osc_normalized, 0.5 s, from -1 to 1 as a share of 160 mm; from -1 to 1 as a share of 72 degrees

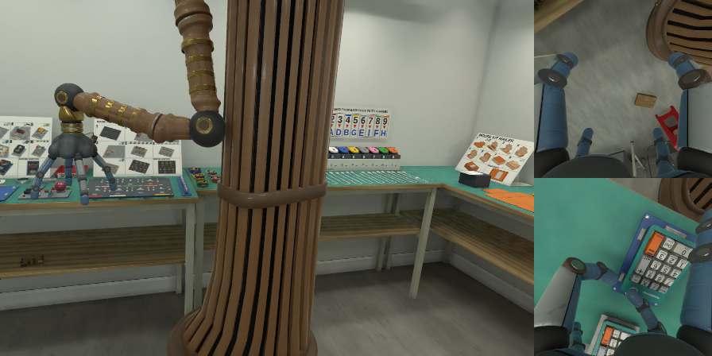R 415 -524 820, -6 -7 -100, 67 74 -9, 28, tips 0 -25 163, 146 0 158, 0 23 161, -145 0 158. L 199 538 915, 0 0 -100, 0 -100 0, 195, tips 0 110 179, 110 0 179, 0 -110 179, -110 0 179. Base. Camera -1024 770 1276, 75 -61 -25, -62 -79 7

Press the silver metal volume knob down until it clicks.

[0.001, 0.001, -0.036, 0.000, 0.000, 0.000, 0.68, 0.000, 0.000, 0.000, 0.006, 0.000, -0.006, -0.002, 0.008, 0.003, -0.005, 0.000, -0.007, -0.001, 0.002, -0.001, 0.000, 0.000, 0.000, -1.00, 0.000, 0.000, 0.000, 0.000, 0.000, 0.000, 0.000, 0.000, 0.000, 0.000, 0.000, 0.000, 0.000, 0.000, 0.000]
